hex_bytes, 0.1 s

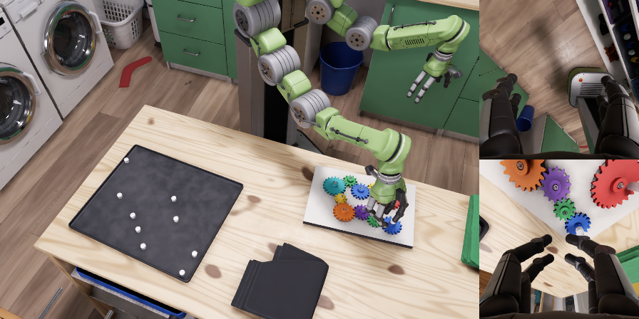R 378 1039 607, 12 96 -23, 89 0 46, 20, tips 18 -18 146, 18 18 146, -18 17 147, -18 -17 146. L 655 1051 1151, 0 100 0, -85 0 -52, 126, tips 18 74 147, 18 -74 147, -18 -74 147, -18 74 147. Base. Camera 1148, -3 78 62, 100 4 0

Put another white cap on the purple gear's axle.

82F71B7F18318068E3D30800800800800800800800800800800800800800800800800800800000800800800800800800800800800800800800800800800
